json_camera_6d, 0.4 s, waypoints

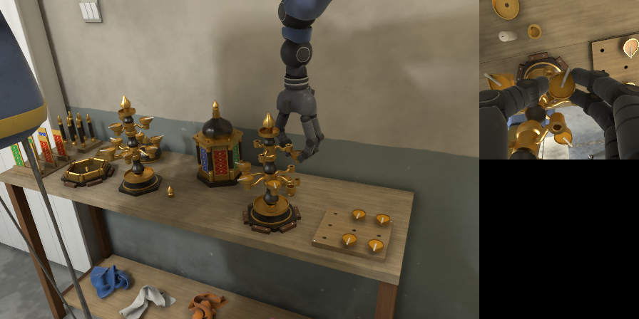R 153 -22 1063, 6 90 43, 76 24 -61, 24, tips 0 -23 176, 15 23 177, -15 24 177. Camera 643, -6 -90 -44
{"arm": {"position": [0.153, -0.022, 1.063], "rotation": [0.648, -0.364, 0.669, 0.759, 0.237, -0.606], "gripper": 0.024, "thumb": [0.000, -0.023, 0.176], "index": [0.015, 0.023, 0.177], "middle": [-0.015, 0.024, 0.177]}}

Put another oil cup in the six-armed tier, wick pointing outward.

{"arm": {"position": [0.141, -0.018, 1.082], "rotation": [0.637, -0.377, 0.673, 0.768, 0.228, -0.599], "gripper": 0.009, "thumb": [0.000, -0.006, 0.170], "index": [0.015, 0.010, 0.173], "middle": [-0.015, 0.009, 0.173]}}
